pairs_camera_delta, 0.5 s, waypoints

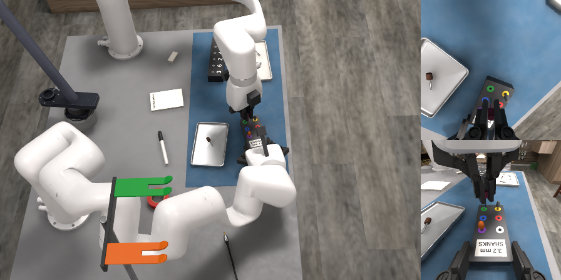R 143 21 1637, -14 -44 89, 98 -22 5, 59. L 107 -83 1650, 11 60 79, 83 -49 26, 8. Camera 1376, -9 -58 -81

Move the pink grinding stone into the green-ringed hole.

R: position x=+0 y=+2 z=+1 rotation rx=-0.2 ry=+0.0 rz=+0.0 grip=-14 | L: position x=-7 y=-1 z=+14 rotation rx=+0.0 ry=-0.2 rz=+0.0 grip=-8
